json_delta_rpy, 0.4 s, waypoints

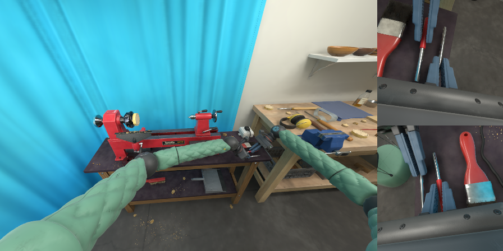R 729 -521 32, -7 68 -73, 99 11 0, 10. L 687 -471 28, 3 -74 -67, -100 -5 0, 6. Base. Head -5 36. Camera 150 -16 718, 80 -7 -60, -9 -100 -1

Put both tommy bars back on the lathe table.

{"right": {"position": {"x": 0.2, "y": 2.0, "z": 0.0}, "grip": 0.00}, "left": {"position": {"x": 0.2, "y": 2.0, "z": 0.0}, "rotation": {"roll": 0.0, "pitch": 0.1, "yaw": 0.0}, "grip": 0.00}, "base": {"forward": -0.1, "left": 0.0, "turn_left": 0.0}}
